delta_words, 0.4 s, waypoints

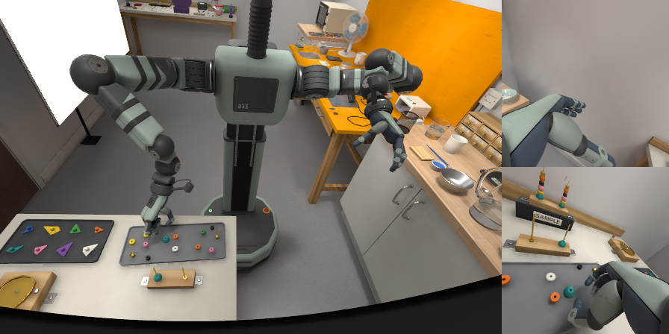R -210 645 386, 26 94 -21, -65 1 -76, 15, tips 14 20 90, 14 58 92, 5 36 62, -9 34 55. L 326 331 427, -57 52 -64, -77 -8 63, 81, tips 13 10 103, 18 -89 104, 3 -89 105, -11 -90 102. Base. Camera 682, 6 68 73, 100 -9 0

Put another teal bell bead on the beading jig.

R right 9 down 26 near 14 ccw 5 open 1t500500500i500499500m500500500r500500499 L right 1 B500500500
